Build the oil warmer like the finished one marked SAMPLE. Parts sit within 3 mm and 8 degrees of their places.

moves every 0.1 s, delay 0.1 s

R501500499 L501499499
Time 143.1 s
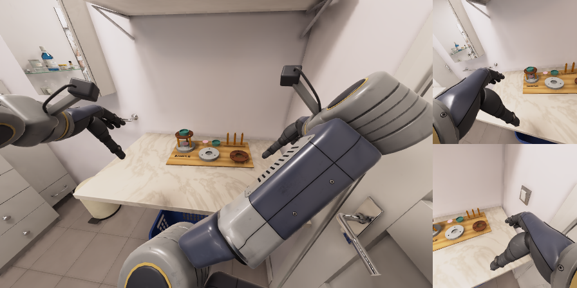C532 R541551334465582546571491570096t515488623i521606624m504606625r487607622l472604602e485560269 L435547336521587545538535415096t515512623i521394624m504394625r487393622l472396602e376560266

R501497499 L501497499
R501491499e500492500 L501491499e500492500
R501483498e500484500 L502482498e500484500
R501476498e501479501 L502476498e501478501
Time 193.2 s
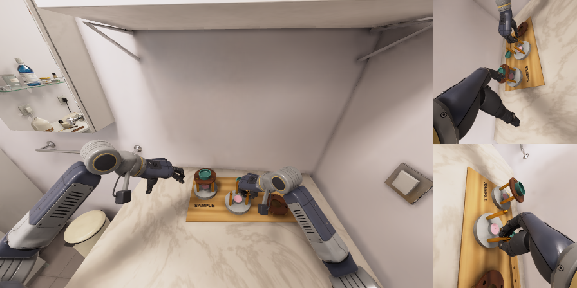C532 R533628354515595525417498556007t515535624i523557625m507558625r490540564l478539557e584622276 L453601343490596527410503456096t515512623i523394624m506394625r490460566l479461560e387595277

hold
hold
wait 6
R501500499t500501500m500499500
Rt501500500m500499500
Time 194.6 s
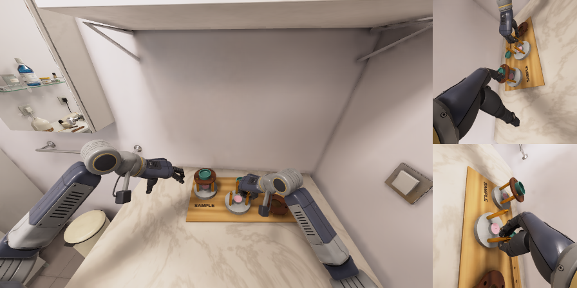C532 R533629354514595526417497556012t515533624i523559625m507560626r490540564l478539557e584623275 L453601343490596527410503456096t515512623i523394624m506394625r490460566l479461560e387595277

Ri500505500
Ri500504500r500500502
Rl501500501
hold
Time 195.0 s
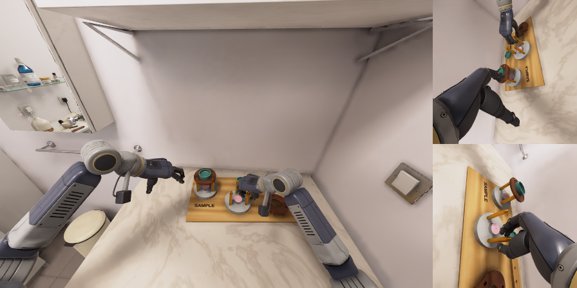C532 R533629354514595526417497556021t515529624i523565625m507566626r490540565l478539558e584623275 L453601343490596527410503456096t515512623i523394624m506394625r490460566l479461560e387595277

R501498499
R501494499
R500488499
R500481499
R504477500499500501500
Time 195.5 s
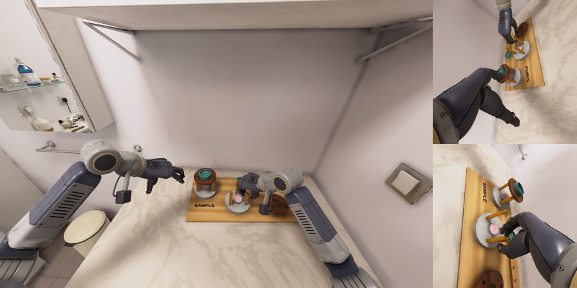C532 R533627354514595526417497556022t515528624i523565625m507566626r490540566l479539559e584621276 L453601343490596527410503456096t515512623i523394624m506394625r490460566l479461560e387595277

R509476502497500502500
R519480505495499503500t500491500i500509500m500508499
R532488508493499504500t500490500i500510500m500510499
R540501510492500505500m500508500
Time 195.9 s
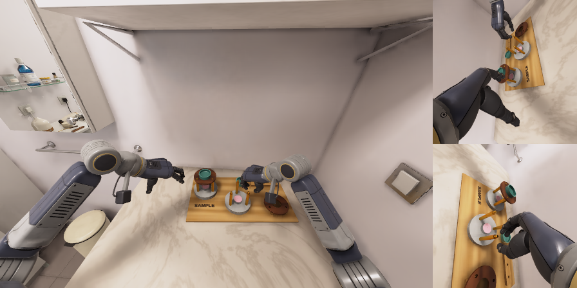C532 R537617355512597522417497556025t515527624i523567625m507567625r490540566l479539559e587616281 L453601343490596527410503456096t515512623i523394624m506394625r490460566l479461560e387595277

R539515510492500506500
R533527509492499506500
R528536508492499505500
R522538506494500505500
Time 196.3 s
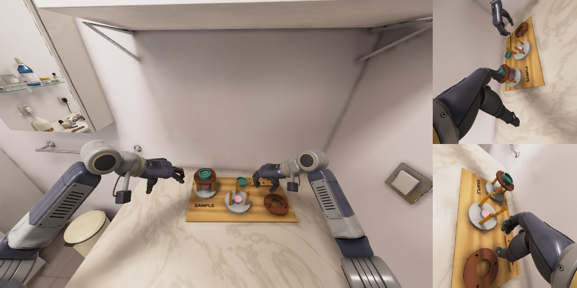C532 R552623359503599510417497555041t515519624i523575625m507575625r490540566l479539559e590614280 L453601343490596527410503456096t515512623i523394624m506394625r490460566l479461560e386595277

R516535504495500504500e501504495
R510526502497500502500
R505514500
R501506499
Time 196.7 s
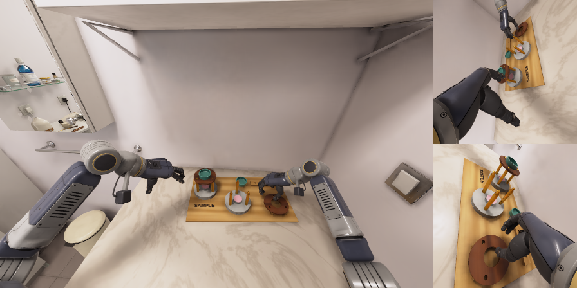C532 R560638361497600502417497555041t515519624i523575625m507575625r490540566l479539559e590616277 L453601343490596527410503456096t515512623i523394624m506394625r490460566l479461560e386595277

R500502499
hold
hold
hold
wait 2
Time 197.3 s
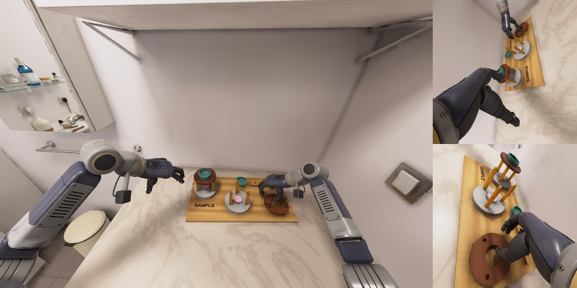C532 R560640361498600502417497555041t515519624i523575625m507575625r490540566l479539559e590617277 L453601343490596527410503456096t515512623i523394624m506394625r490460566l479461560e386595277

hold
R500498499
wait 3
R500502499499500500500
R500504499
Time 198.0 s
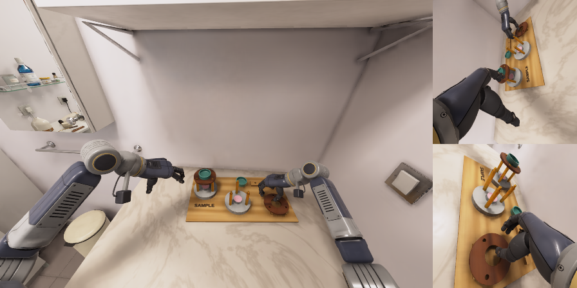C532 R560639361498600502417497555041t515519624i523575625m507575625r490540566l479539559e590617277 L453601343490596527410503456096t515512623i523394624m506394625r490460566l479461560e386595277

R500508499
R499510499
R499508499
R500505499
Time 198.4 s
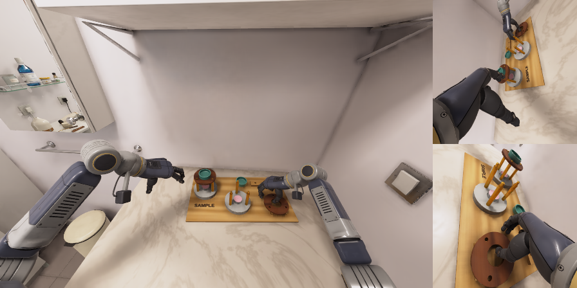C532 R560643361498600501417497555041t515519624i523575625m507575625r490540566l479539559e589617277 L453601343490596527410503456096t515512623i523394624m506394625r490460566l479461560e386595277

hold
hold
Rt500505500i500497500m500496500
Rt500506500i500496500m500495500
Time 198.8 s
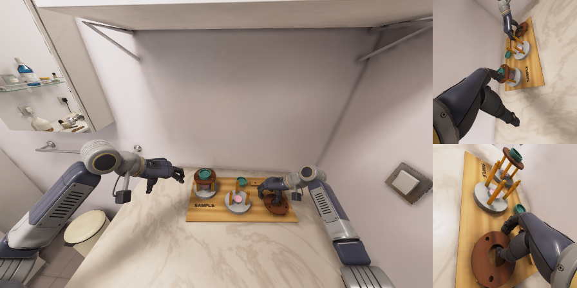C532 R560644361498600501417497555041t515519624i523575625m507575625r490540566l479539559e589618277 L453601343490596527410503456096t515512623i523394624m506394625r490460566l479461560e386595277

Rm500495500
Rt500504500i500496500m500495500
Rt500503500i500496500m500495500
Rt499503500m500495500
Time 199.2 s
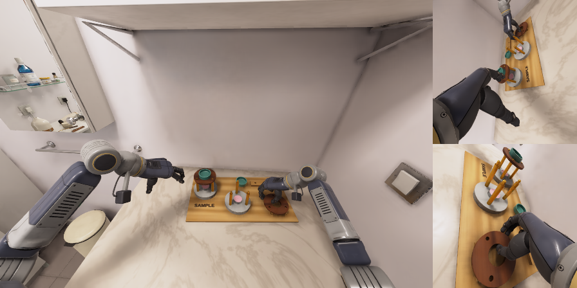C532 R560644361498600501417497555030t516525624i523570625m507569625r490540566l479539559e589618277 L453601343490596527410503456096t515512623i523394624m506394625r490460566l479461560e386595277

Rt499499500i500496500m499500500
hold
Rt500501499i500501500m500498499
Rt500505499i500501500m500497499r500500499
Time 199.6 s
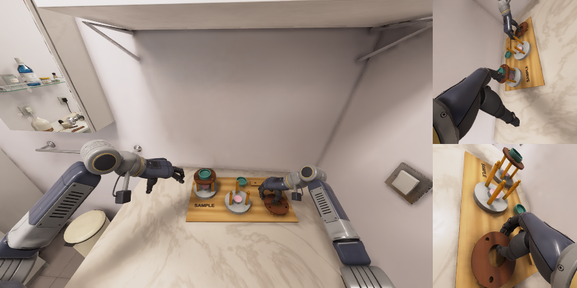C532 R560644361498600501417497555029t515523625i524567625m506568626r490540566l479539559e589618277 L453601343490596527410503456096t515512623i523394624m506394625r490460566l479461560e386595277

Rr500501498l500500499
R500496499l500500498
R499491499t500503500r500501498
R494481499i500499500
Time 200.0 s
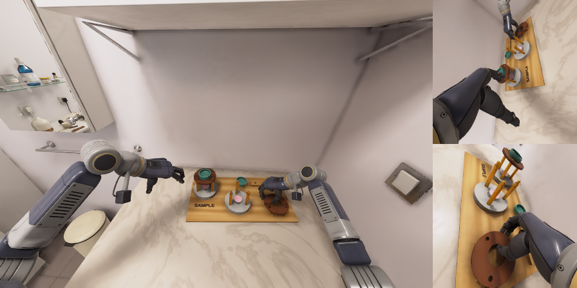C532 R560642361498600501417497555028t515525624i524568625m506567625r490541564l478539558e589617277 L453601343490596527410503456096t515512623i523394624m506394625r490460566l479461560e386595277

R488472500r500500499
R481465501
R475461501
R471460501
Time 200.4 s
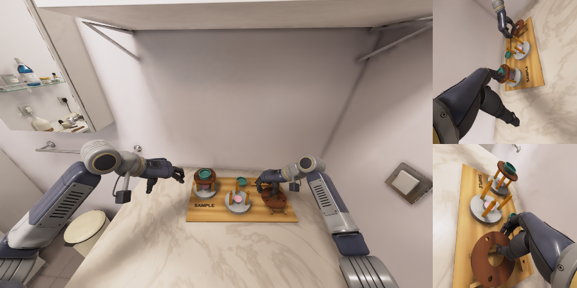C532 R552628362498600501417497555028t515525625i524568625m506567625r490541563l478539557e589613282 L453601343490596527410503456096t515512623i523394624m506394625r490460566l479461560e386595277

R469462501e496480521
R465470502
R461480502
R455491502
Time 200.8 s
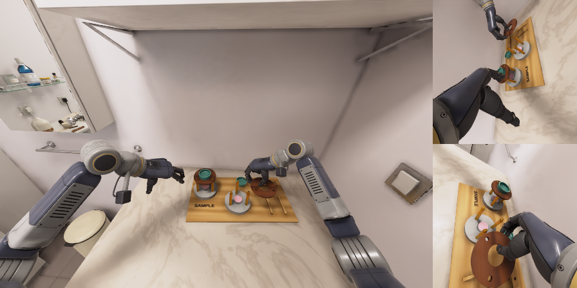C532 R536616363498600501417498555028t515525625i524568625m506567625r490541563l478539557e585607291 L453601343490596527410503456096t515512623i523394624m506394625r490460566l479461560e386595277

R453497503
R458501503500500500500
R466503502
R479504500
